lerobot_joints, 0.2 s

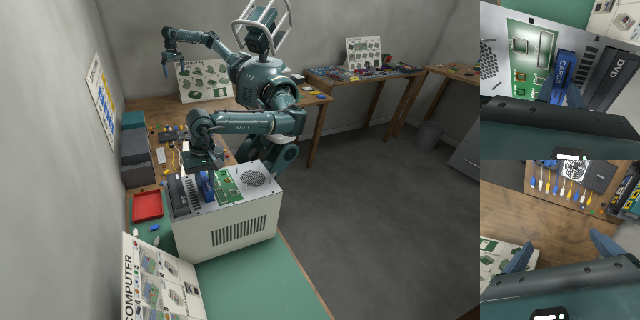R joints 145 68 -126 100 -69 102 -92, 401 -387 321, 0 -1 -100, 86 50 0, 110. L joints 116 68 -107 66 96 -101 -92, 468 540 264, 0 0 -100, 100 0 0, 25. Torso joints 342. Base. Camera 572 1063 759, -30 -74 -60, -93 37 2
{"right_j1.pos": 144.6, "right_j2.pos": 67.7, "right_j3.pos": -125.9, "right_j4.pos": 100.4, "right_j5.pos": -69.1, "right_j6.pos": 102.4, "right_j7.pos": -91.7, "right_grip.pos": 100, "left_j1.pos": 116.5, "left_j2.pos": 67.6, "left_j3.pos": -106.8, "left_j4.pos": 66.4, "left_j5.pos": 95.8, "left_j6.pos": -100.8, "left_j7.pos": -92.1, "left_grip.pos": 23, "t1.pos": 342.0, "forward.pos": 0.0, "left.pos": 0.0, "turn_left.pos": 0.0}

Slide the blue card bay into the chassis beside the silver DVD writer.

{"right_j1.pos": 144.5, "right_j2.pos": 67.7, "right_j3.pos": -125.9, "right_j4.pos": 100.4, "right_j5.pos": -69.2, "right_j6.pos": 102.3, "right_j7.pos": -91.7, "right_grip.pos": 100, "left_j1.pos": 116.4, "left_j2.pos": 67.6, "left_j3.pos": -106.7, "left_j4.pos": 66.4, "left_j5.pos": 95.8, "left_j6.pos": -100.8, "left_j7.pos": -92.1, "left_grip.pos": 36, "t1.pos": 342.1, "forward.pos": 0.0, "left.pos": 0.1, "turn_left.pos": 0.0}
